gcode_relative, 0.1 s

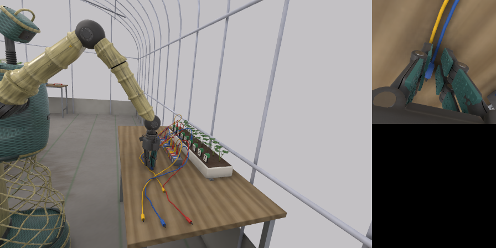R 735 -382 25, 0 0 -100, 96 28 0, 17. Base. Camera 486 -1358 498, 40 89 -23, 92 -39 10

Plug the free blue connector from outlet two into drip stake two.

G91 G1 X4.0 Y1.2 Z-0.6
